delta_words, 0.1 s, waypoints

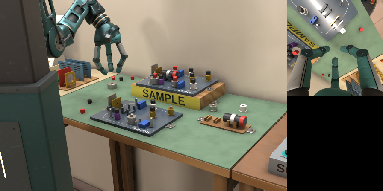R -134 347 1229, 4 100 -5, -93 6 37, 35, tips 0 -26 152, 22 13 152, -23 13 153. Base. Camera 480, -2 35 94, 100 6 0

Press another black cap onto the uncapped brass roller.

R up 1 away 13 ccw 3 open 1t500500500i500501501m499500499 B500500500
